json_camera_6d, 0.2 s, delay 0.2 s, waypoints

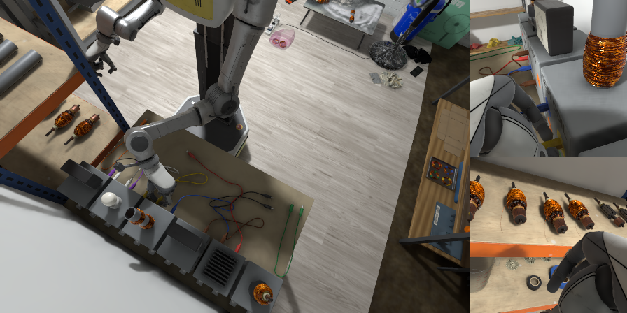R -578 -368 1061, 1 56 83, -89 38 -24, 13, tips 16 30 122, 18 72 124, 7 47 80, -11 44 71. L -269 160 830, -30 73 61, -89 -45 11, 2, tips 18 -38 122, 19 -63 123, 7 -49 68, -11 -47 61. Base. Camera 1720, 8 -39 -92
{"right": {"position": [-0.578, -0.368, 1.061], "rotation": [0.446, 0.739, -0.504, -0.895, 0.376, -0.241], "gripper": 0.013, "thumb": [0.016, 0.030, 0.122], "index": [0.018, 0.072, 0.124], "middle": [0.007, 0.047, 0.080], "ring": [-0.011, 0.044, 0.071]}, "left": {"position": [-0.269, 0.160, 0.830], "rotation": [-0.355, 0.512, -0.782, -0.887, -0.449, 0.108], "gripper": 0.002, "thumb": [0.018, -0.038, 0.122], "index": [0.019, -0.063, 0.123], "middle": [0.007, -0.049, 0.068], "ring": [-0.011, -0.047, 0.061]}, "base": [0.000, 0.000, 0.000]}

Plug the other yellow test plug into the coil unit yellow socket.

{"right": {"position": [-0.578, -0.369, 1.061], "rotation": [0.445, 0.737, -0.509, -0.896, 0.375, -0.239], "gripper": 0.014, "thumb": [0.017, 0.029, 0.122], "index": [0.018, 0.072, 0.124], "middle": [0.007, 0.047, 0.079], "ring": [-0.011, 0.044, 0.069]}, "left": {"position": [-0.257, 0.141, 0.844], "rotation": [-0.350, 0.511, -0.785, -0.889, -0.445, 0.107], "gripper": 0.008, "thumb": [0.017, -0.033, 0.122], "index": [0.018, -0.067, 0.123], "middle": [0.007, -0.048, 0.072], "ring": [-0.011, -0.046, 0.064]}, "base": [0.000, -0.001, 0.000]}
